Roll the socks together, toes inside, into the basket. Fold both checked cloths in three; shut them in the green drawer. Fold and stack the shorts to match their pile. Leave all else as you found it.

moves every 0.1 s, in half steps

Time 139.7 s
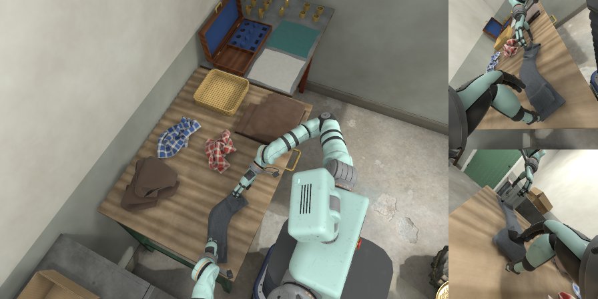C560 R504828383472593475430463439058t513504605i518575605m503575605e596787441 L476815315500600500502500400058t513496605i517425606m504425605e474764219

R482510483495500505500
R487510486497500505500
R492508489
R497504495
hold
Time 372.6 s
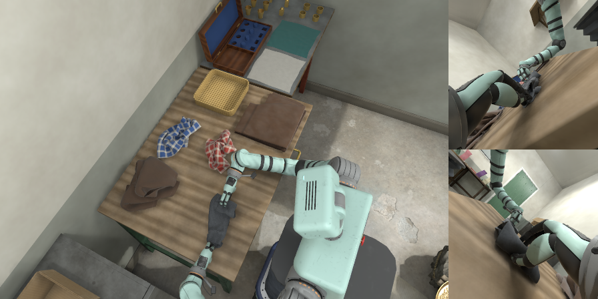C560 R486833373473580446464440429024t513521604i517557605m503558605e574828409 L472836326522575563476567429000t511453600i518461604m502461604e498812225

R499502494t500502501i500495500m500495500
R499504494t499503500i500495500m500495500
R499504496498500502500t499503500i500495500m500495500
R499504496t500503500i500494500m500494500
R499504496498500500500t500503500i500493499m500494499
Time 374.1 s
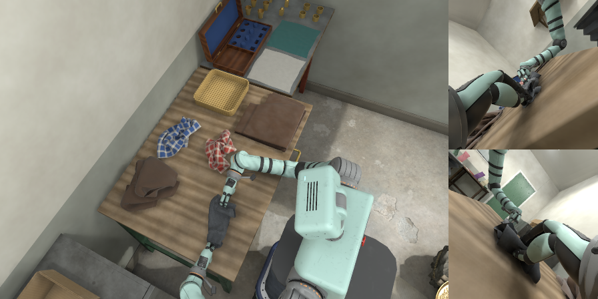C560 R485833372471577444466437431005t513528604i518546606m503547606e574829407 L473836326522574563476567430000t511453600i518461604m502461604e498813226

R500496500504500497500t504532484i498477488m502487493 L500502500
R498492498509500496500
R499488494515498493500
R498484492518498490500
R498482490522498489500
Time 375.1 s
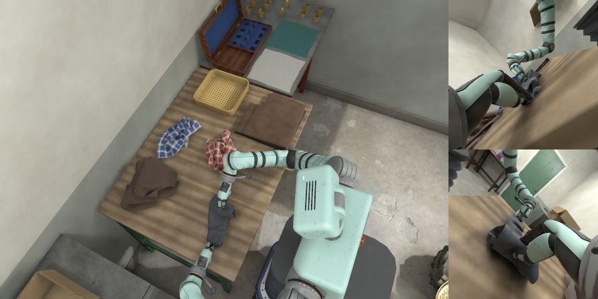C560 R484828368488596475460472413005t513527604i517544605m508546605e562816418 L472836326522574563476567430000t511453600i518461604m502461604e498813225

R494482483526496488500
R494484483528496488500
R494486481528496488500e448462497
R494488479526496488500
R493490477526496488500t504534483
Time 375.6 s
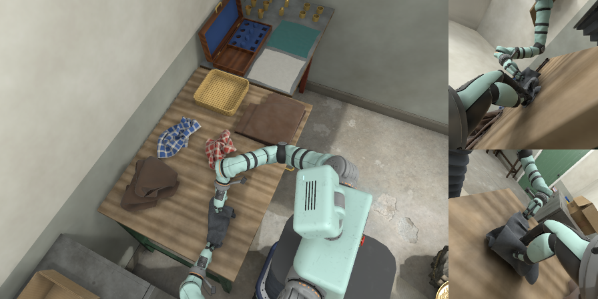C560 R482824364500600500462501408005t513527604i517543605m508545605e548805418 L472836326522574563476567430000t511453600i518461604m502461604e498813225

R493494477526496488500
R493498475527496490500
R492498473527496490500i498479489
R494500473527496490500
R495502475525496491500
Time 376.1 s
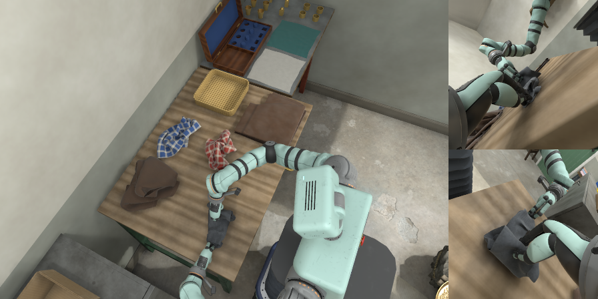C560 R480824358510596527467528410005t512526605i518542605m508545605e535794413 L472836326522574563476567430000t511453600i518461604m502461604e498813225

R495502478521496494500m497488495
R496502482515496495500
R498502490507498496500t505536483
R501500496t505536482i497479488
hold
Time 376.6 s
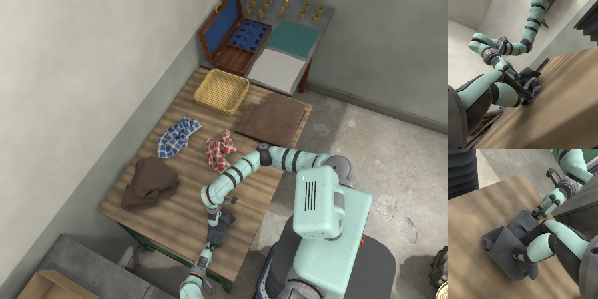C560 R479825354513591538470540413005t512526605i518542605m508545606e529790407 L472836326522574563476567430000t511453600i518461604m502461604e498813225

R502498502500500502500m497488493
hold
Rm499487493
Rt506537482i497478488 L500496498498500500500
R502498498502500498500 L498488490496500503500
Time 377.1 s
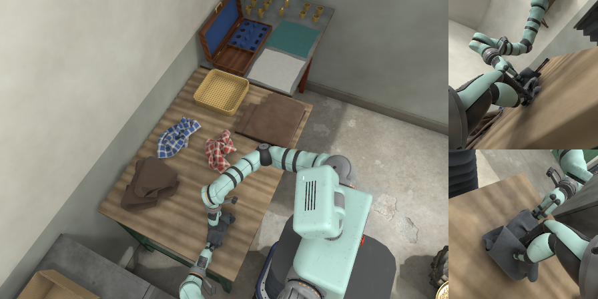C560 R479825354513591538470540414004t511526605i518542605m502543605e529790407 L472835326522575563476567429000t511453600i518461604m502461604e498812225

L494476483493500504500
R502496500504500499500m502487493 L491462475489500504500
R502498500508500498500t506538481 L488454474485500505500
R502498500512500498500 L483448477483500506500
R502498498513500495500 L479442480481500506500
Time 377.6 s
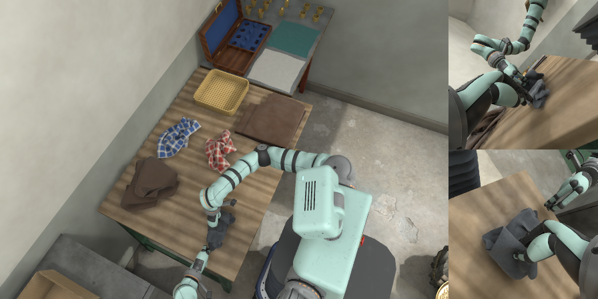C560 R478826354515589544471546416004t511526605i518542605m505544606e527787406 L468826319518583554473556422000t511453600i517462604m502461604e493801219

R502500498513500495500i497478488 L480440484481500506500t505486492i498513493m502505497
R501500496513500495500 L479440486481500506500t503492497i499508495m502503498
R501500496515500495500 L481438488483500506500t502498500i500504497m501502499
R501502496517498494500 L481438488485500505500t501504502i501500499m500500501
R501502496521498494500 L483438487487498505500t500508503i501498501m500500501
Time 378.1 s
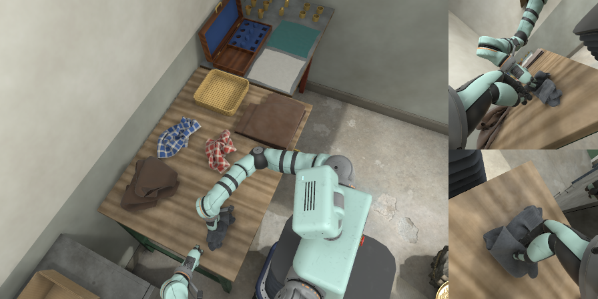C560 R478826353520580556475560424004t511526605i518541605m506544606e523782400 L462810315513591538471540413000t512454601i519461603m503459605e485783217

R501502494523500493500 L483438489489498504500t499507503i501499501
R501502494523500493500 L484438491489498504500t499507502m500499500e484446503
R501504494521500494500 L486440493489498504500t498507502i501500500m500499500e485452507
R503504495519500494500m499486493 L487442495491498504500e488464509
R503502495517500494500 L489450496492498502500t498506501
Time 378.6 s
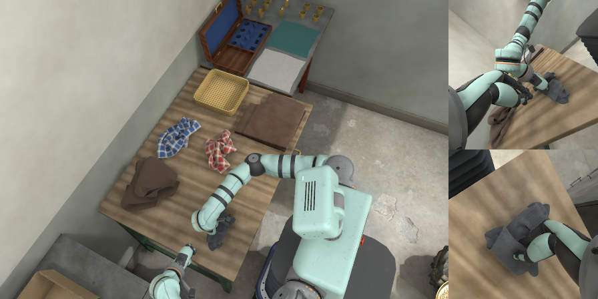C560 R478827352525565572479576438004t511525605i518540605m505543606e518777390 L457794312509595529472530409000t512455601i521459604m503460605e481769217

R503502495513500495500i497479488 L493460497492498502500
R502500498510500498500t507540481 L498472498t497505501
Ri497478487 L500486500498500502500i500500501
Rt507540480 Lt497505502
Rm502486492 Li501500501
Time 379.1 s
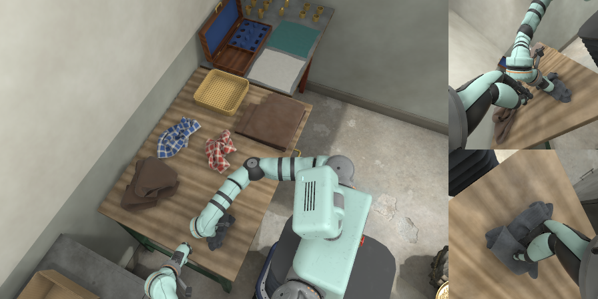C560 R478828351526559576481581444004t510525606i518540605m503543606e517776385 L455788311507597525472526408000t512456601i521459605m503460605e480766219

Lt497506502
hold
Li500499501
R504498501t507541480 L504498501
Lt496505501
L504496501i501499500
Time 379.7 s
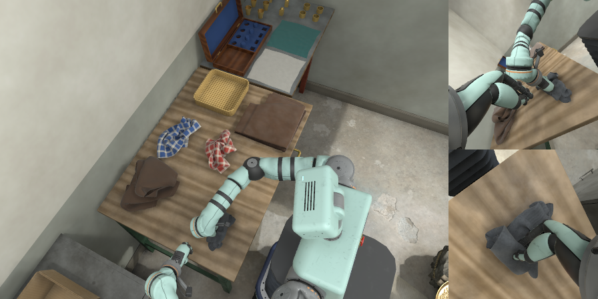C560 R478828352526559576481581444004t510525606i518540605m503542606e517776386 L456788311507597525472526408000t512457601i521459605m503460604e480766218

hold
Li501500500
hold
R505496505i497478487
R511498514
R517498523500502500500e507510525
R523496532
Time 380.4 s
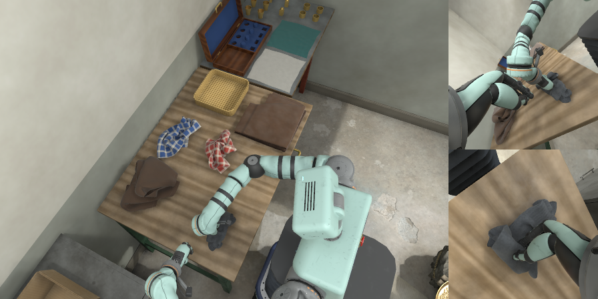C560 R480828354527559576480581444004t510525606i518540605m503542606e518777389 L456788311507597525472526408000t512457601i522460605m503460604e480766219

R526496537500504500500
R527498539
R529498541500504498500 Li500499500
R529498543500504498500
R527498541502504500500
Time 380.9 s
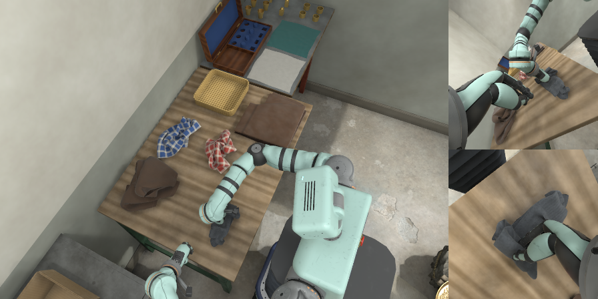C560 R487828365529559575479580445004t510525606i518540605m503542606e522776402 L456788311507597525472526408000t512457601i522460605m503460604e480766218

R527498539502504500500 Lm499499501
R523496534500504498500 Li500500501
R518498525500504498500
R512498516
Re505508503 Lm500498501
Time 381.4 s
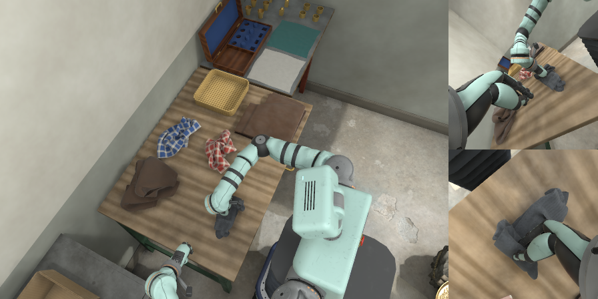C560 R492828373531559574477581446004t510525606i518540605m503542606e526775410 L456788311507597525472526408000t512457601i522459605m503461605e480766218

hold
Li499500500
hold
Rt506538482i497481489m501488493
Rt504524491i499494497m501498497
Rt503505497i500510500m500510499
Rt502496499i500513500m499513499
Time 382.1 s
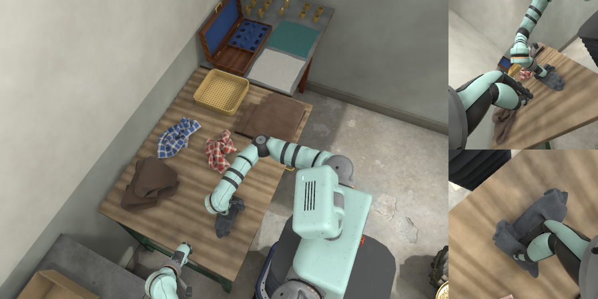C560 R492828373532559574478581446007t511526605i518544606m504547606e526776410 L456788311507597525472526408000t512457601i521459605m503461605e480766218

Rt503494499i500516499m499512499
Rt502494499i499513499m500509499
Ri500506500m500503500
Rt500499500i500500501
Rt500502501i500502501m500502501
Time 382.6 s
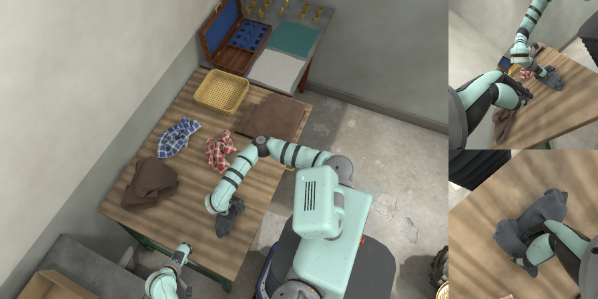C560 R492828373532559575478581446026t513520604i518559605m503558605e526776410 L456788311507597525472526408000t512457601i521459605m503461605e480766218

Rt500511499i500497500m500499500 Li501500500
Rt501520495i500491498m500495499
Rt501519494i500489497m500494498
Rt501508497i500494498m500496499
Rt500501500i500498500m500498500 Lt496504501
Rt500499501i500500501m500499501
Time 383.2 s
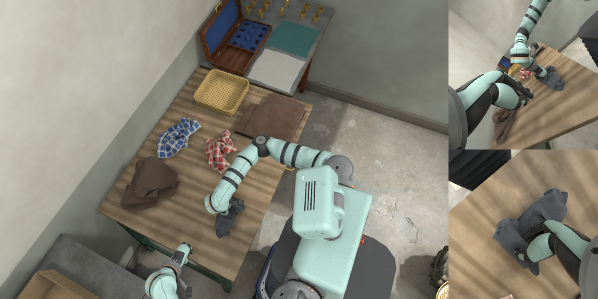C560 R492828373532559575478581446010t513532602i518554605m503554604e526776410 L456788311507597525472526408000t512457601i522459605m503461605e480766218

R502494500498500502500t500498501i500501500m500501500 L505498503t496505501
R500488492493500504500t499490502i500507501m500507501 L508504511498500500500t496513503i500494502m499492502
R497480486487500505500t499479502i500516501m500516501 L512510518496500501500t496523503i501484502m499483502
R495472485481500508500t499474501i500520501m500517501 L513514522495500503500t496528502i500478501m499477502
R496466489478500511500t500480500i500515500m500515500 L512512520493500504500t499520500m500484500
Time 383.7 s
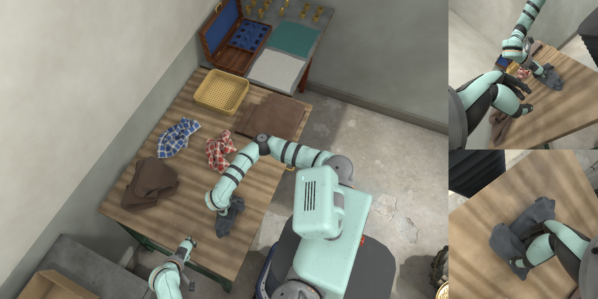C560 R490824370528569567474573437049t512510605i518572606m503570606e527776412 L457792315506597522472522407024t508480603i522443607m502443607e479767221

R502462498474500512500 L511504512t501510500i498489499m501490499
R506458507472500512500 Li498496499
R509456512472500512500 Lt502501501
R509456514472500512500t500499500e534514536 L502498500i498500500
R512462518472502512500e538522535 Li498500500
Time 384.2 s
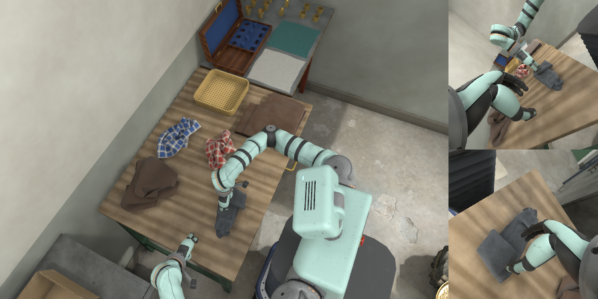C560 R491813371519587546466549420061t513502605i518576606m503576605e535778422 L458792316506598520471521407037t510486604i520436606m503436606e478767222

R512470520471502510500e542526532 Lt501499501
R512480520471500510500
R513490522472500512500 Lt501499500
R514496526472500512500
R516500527472500512500 Lt502499500i499501500m501501500
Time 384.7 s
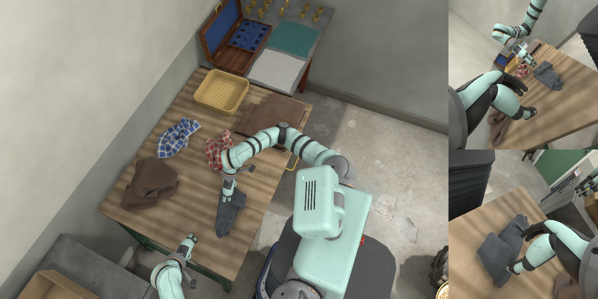C560 R494810377508598520462521410062t512502605i518576606m503576605e549787431 L458792316506598520471521407036t512485604i518436606m503436606e478767222

R519504531472500512500 Lt501500500
R520506535472500512500
R520510537472500512500
R521516541473500510500e561550499
R521520541475500509500
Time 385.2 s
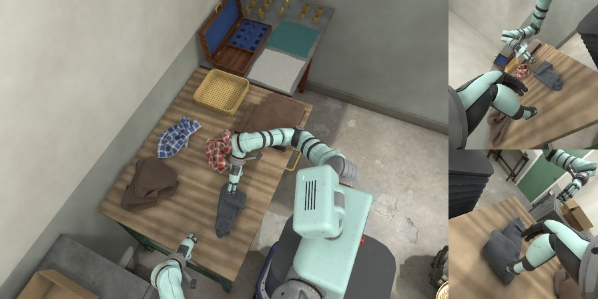C560 R498814386497600493461492408062t513502605i518576606m503576605e567800434 L458792316506598520471521407035t512485604i518437606m504437605e478767222

R520520535478500511500
R516518527483500508500
R512514520489500504500
R506506509
hold
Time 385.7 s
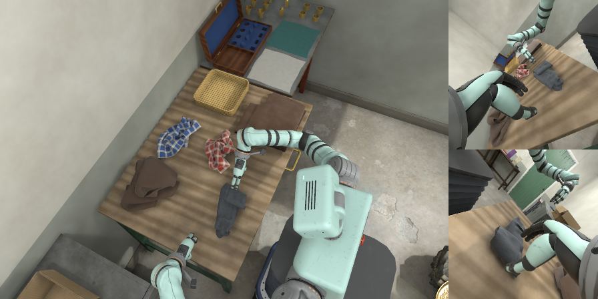C560 R501818391492598481462479410062t513502605i518576606m503576605e577807433 L458792316506598520471521406035t512485604i518437606m504437605e478767222

R502498500500500500500
hold
hold
R502500500498500500500 L507506505504500499500t500496500i500506500m500504500
R502502500496502501500 L515516511507500496500t500491500i500512500m500510500
R504506499495502503500 L520524518513502495500t500489500i500513499m500513499
